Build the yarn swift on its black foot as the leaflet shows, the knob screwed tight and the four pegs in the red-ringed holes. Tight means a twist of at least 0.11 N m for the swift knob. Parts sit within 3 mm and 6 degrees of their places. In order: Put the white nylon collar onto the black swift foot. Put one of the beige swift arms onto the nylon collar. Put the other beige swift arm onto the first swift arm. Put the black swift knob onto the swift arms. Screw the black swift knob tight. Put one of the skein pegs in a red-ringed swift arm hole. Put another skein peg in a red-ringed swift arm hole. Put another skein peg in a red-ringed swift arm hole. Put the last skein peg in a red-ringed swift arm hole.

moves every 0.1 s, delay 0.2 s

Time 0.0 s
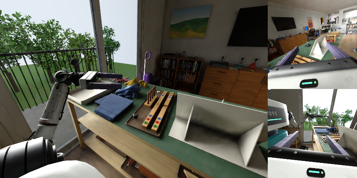C525 R567561268425507566566509574128e584601174 L485544373600507507507500400128e413592314 E550525

hold
R500497500 L500497500
R500490500e500491500 L500490500e500491500
R500483500e500482500 L500482500e500482500
R500477500e501478500 L500477500e500478500
R500476500e502478501 L500476500e499478501
R500478500e501479500 L500478500e500479501
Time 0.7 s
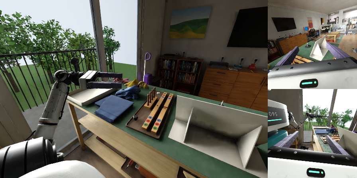C525 R567560268425507566566509574128e585601174 L485543373600507507507500400128e413591315 E550525

R500482500e499481499 L500483500e500481499
R500489500e496485498 L500489500e501486497
hold
R500500500
hold
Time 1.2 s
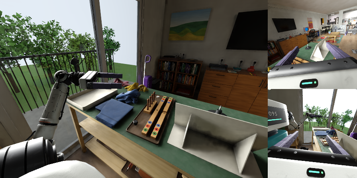C525 R567561268425507566566509574128e584602174 L485545373600507507507500400128e413592314 E550525

hold
hold
L500500500 B500500499
B500500494
B500500486
B500500477
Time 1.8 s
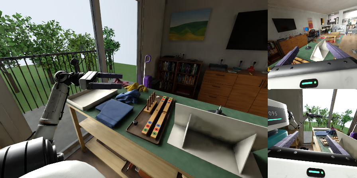C525 R567561268425507566566509574128e584601173 L485544373600507507507500400128e413592314 E550525

L501500500 B500500470
R500500499 B500500463
B500500456
B500500449
R501500500 L501500500 B500500443
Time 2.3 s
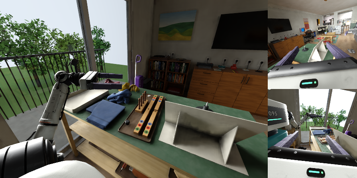C525 R567561268425507566566509574128e584601171 L485544373600507507507500400128e415592315 E550525

B500500438
B500500434
B500500429
B500500425
R500500499 L501499500 B500500423
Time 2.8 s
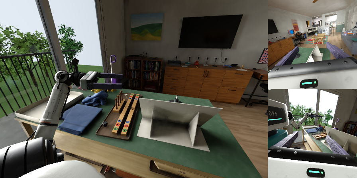C525 R567561268425507566566509574128e583601170 L486545373600507507507500400128e416592316 E550525

B500500421
B500500420
B500500419
B500500420
B500500421
